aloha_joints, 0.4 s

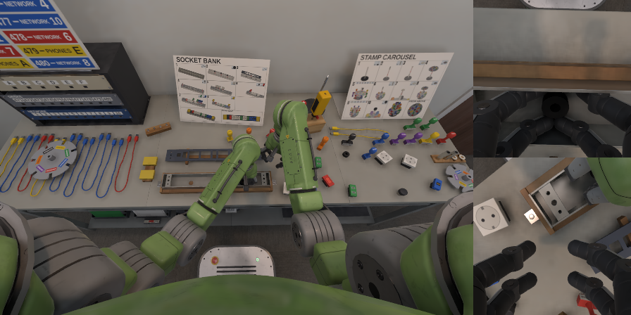R joints -6 -20 66 65 124 143 72, 467 -156 123, 0 1 -100, 53 85 1, 31, tips 19 -23 146, 18 24 147, -18 24 146, -18 -25 146. L joints -35 0 25 77 46 -128 -10, 420 -38 25, 0 -1 -100, 0 100 -1, 30, tips 19 30 146, 18 -15 147, -18 -5 146, -18 10 145. Torso joints 746. Base. Camera 99 -2 795, 49 -1 -87, -2 -100 0
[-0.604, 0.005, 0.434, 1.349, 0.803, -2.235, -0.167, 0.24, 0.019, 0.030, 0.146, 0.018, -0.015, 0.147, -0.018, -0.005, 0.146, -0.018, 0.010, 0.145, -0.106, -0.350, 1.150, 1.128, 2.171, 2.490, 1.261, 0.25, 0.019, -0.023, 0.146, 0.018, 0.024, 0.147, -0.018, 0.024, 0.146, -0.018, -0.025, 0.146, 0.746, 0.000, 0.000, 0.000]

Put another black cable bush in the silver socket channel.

[-0.605, 0.005, 0.433, 1.350, 0.801, -2.234, -0.167, 0.59, 0.018, 0.052, 0.146, 0.018, -0.044, 0.146, -0.018, -0.040, 0.145, -0.018, 0.043, 0.146, -0.105, -0.350, 1.150, 1.128, 2.171, 2.490, 1.261, 0.24, 0.019, -0.023, 0.147, 0.018, 0.023, 0.147, -0.018, 0.023, 0.147, -0.018, -0.024, 0.147, 0.745, 0.000, 0.000, 0.000]
